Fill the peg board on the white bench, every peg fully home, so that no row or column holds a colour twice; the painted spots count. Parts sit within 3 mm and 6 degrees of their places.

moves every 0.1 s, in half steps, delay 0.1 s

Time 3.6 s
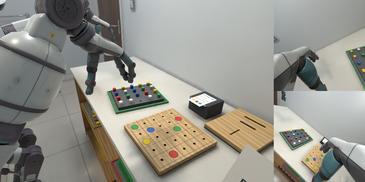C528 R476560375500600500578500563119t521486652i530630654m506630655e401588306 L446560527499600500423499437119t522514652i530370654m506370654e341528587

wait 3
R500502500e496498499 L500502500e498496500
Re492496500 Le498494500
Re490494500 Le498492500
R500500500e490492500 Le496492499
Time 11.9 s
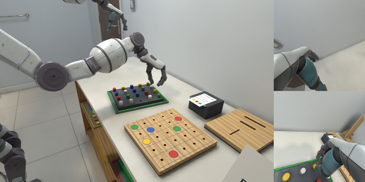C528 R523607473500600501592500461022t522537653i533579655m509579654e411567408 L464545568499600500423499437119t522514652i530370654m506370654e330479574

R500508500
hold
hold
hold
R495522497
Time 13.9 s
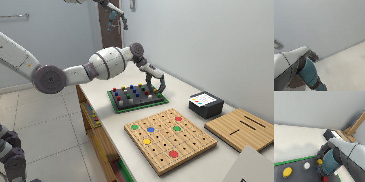C528 R522619472500600501592500461018t522539653i533576655m509577654e408570407 L464545569500600500423500437119t522514652i530370654m506370654e330479574

Rt500505498i500498499m500498499
Rt501516495i499493497m500494497
Rt502524491i498489496m499490495
R500490500t502523492m499489496
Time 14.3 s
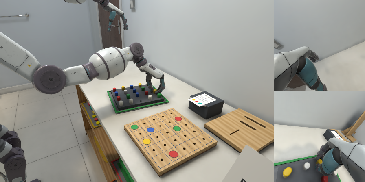C528 R522619472500600501592500461010t522543652i533573654m509574653e408570407 L464545569500600500423500437119t522514652i530370654m506370654e330479574

R500478500t502523491i498488496m499489495
R502462500t502522492
R500452498t502521492i498489496
R498440488498502500500t502520493i498490497m500490496
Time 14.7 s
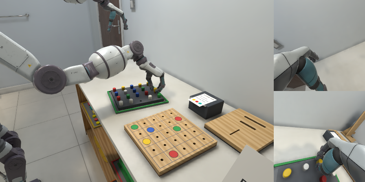C528 R522614472500600501592500461008t522545652i534572654m508574653e409569407 L464545569500600500423500437119t522514652i530370654m506370654e330479574

R492436473498504500500t502518494i498492497m500491496e510494478
R487442446500508500500t502517494
R479458421500510502500t502516494m500492496
R475478401500512502500t501515495i499493497
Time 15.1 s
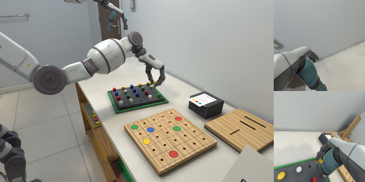C528 R520602465501600501591499458008t522544652i533572654m508574654e409570399 L464545569500600500423500437119t522514652i530370654m506370654e330479574

R474492395498512502500m500492497
R474500393498514502500
R472502395498512502500t501516495i498492498e474518424
R474502395498512500500e472516422
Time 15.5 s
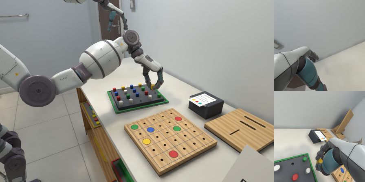C528 R515600444500600501587500450008t522544652i534572653m508574654e403574385 L464545568500600500423500437119t522514652i530370654m506370654e330479574

R474504393498512500500e470514424
R474502393500514502500e467510431
R472502395500514502500t501514495i499493497e468508433
R476502403498512502500t501513496m500492497
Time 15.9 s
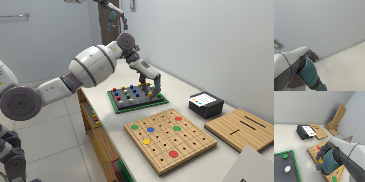C528 R510600423501600501582500443008t521545652i534572654m508574654e397577370 L464545568500600500423500437119t522514652i530370654m506370654e330479574

R478506413498512502500t501512496i499494498
R483506426498510500500m500493497
R485508440498508500500
R490514459
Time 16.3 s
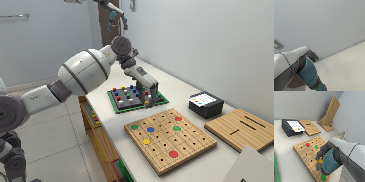C528 R505601406501600501578500437009t522544652i534572654m508574654e391578360 L464545569500600500423500437119t522514652i530370654m506370654e330479574

R493516477
R498514492
R500512498
hold
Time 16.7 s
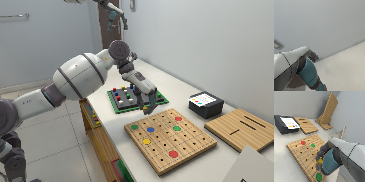C528 R504603401500600500577500436009t522544652i534572654m508574654e389579359 L464545569500600500423500437119t522514652i530370654m506370654e330479574

Rt501511497i498494498
hold
hold
R496518501
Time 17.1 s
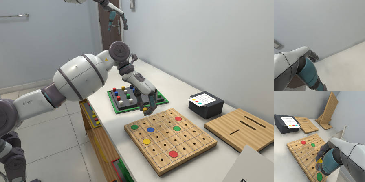C528 R504604401500600500577500436009t521544653i533572654m508574654e389579359 L464545569500600500423500437119t522514652i530370654m506370654e330479574

R495536503
R495544503
R498534500
R500528500e493502495
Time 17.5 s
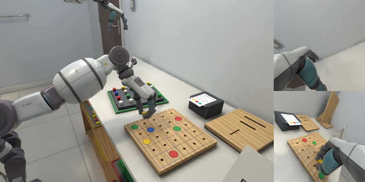C528 R503610402500600500577500436009t521544653i533572654m508574654e386580359 L464545569500600500423500437119t522514652i530370654m506370654e330479574

R500526500
R500520500
R500514500
hold
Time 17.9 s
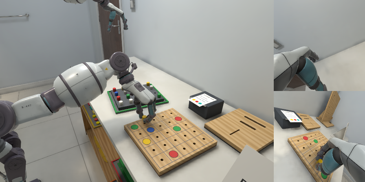C528 R503615402500600500577500436009t521544653i533572654m508574654e386581359 L464545568500600500423500437119t522514652i530370654m506370654e330479574

hold
hold
R500514500
R500526500
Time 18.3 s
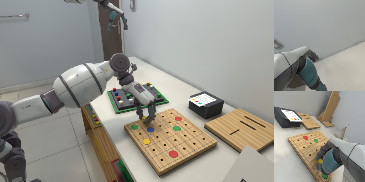C528 R504616402500600500577500436009t521544653i533572654m508574654e385581359 L464545569500600500423500437119t522514652i530370654m506370654e330479574

R498524500
R500508502502500500500
Rt502512496i499495498m500495498
hold
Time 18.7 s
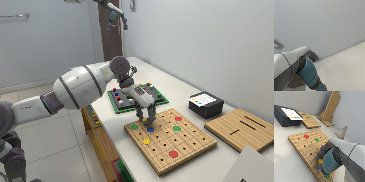C528 R503618402500600501577500436009t521544653i533572654m508574654e385581359 L464545569500600500423500437119t522514652i530370654m506370654e330479574

hold
Rt501506498i499497499m500497499
Rt500500501i500499500m500499500
Rt500499500i500501500m500501500
Rt500499500
Rt500498500i500501500m500501500
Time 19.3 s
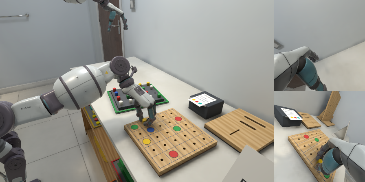C528 R504618402500600501577500436011t521543653i534573654m508576654e385581359 L464545568500600500423500437119t522514652i530370654m506370654e330479574

Ri500501500m500501500
Rt500495500i500504500m500503500
Rm500503500
Rt500494500i500504500
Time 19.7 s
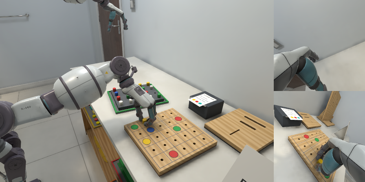C528 R504618402500600501577500436015t521541652i533575654m508578654e385581359 L464545569500600500423500437119t522514652i530370654m506370654e330479574

Rm500503500
R498498500t501496501i500503501
R498484500t501496502i500504502m501502501
R500466502t501501500i500502500m501499500
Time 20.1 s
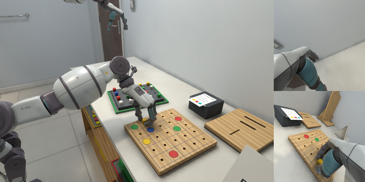C528 R503618402500600501577500436023t521536653i533579655m508581654e385581359 L464545569500600500423500437119t522514652i530370654m506370654e330479574

R501446506t501508498i500497499m501496499
R498438519t500501500i500499500m500499500
R494436540500496500500e525490513
R491448565498494500500t499496501m500501501
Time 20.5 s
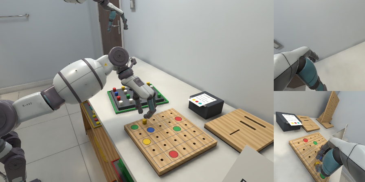C528 R503606406501600501577500437020t522539653i534579655m509579654e388580361 L464545568500600500423500437119t522514652i530370654m506370654e330479574

R489466586498490500500
R488482600500490502500
R487492605500490502500
R487498605500490500500
